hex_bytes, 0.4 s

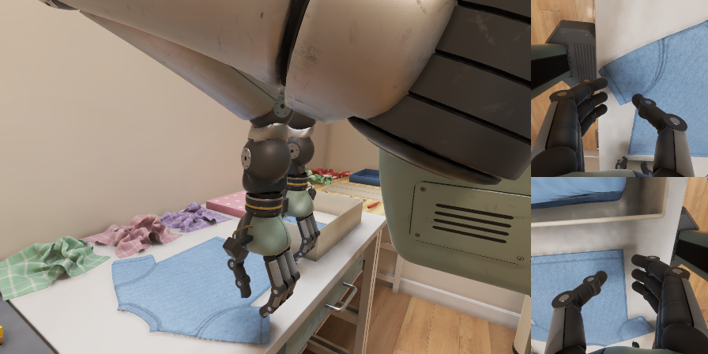R 75 297 655, 1 100 1, 84 0 -55, 35, tips 0 -27 145, 23 26 146, 0 26 146, -23 26 146. L 4 293 452, 0 100 -1, -83 0 55, 35, tips 0 28 145, 23 -25 147, 0 -25 147, -23 -25 147. Base. Camera 352, 1 19 98, 100 -5 0

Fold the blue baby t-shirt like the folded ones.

80180585E800800800B758008008008008008008008008008008008007FD7F3885800800800B77800800800800800800800800800800800800800800800
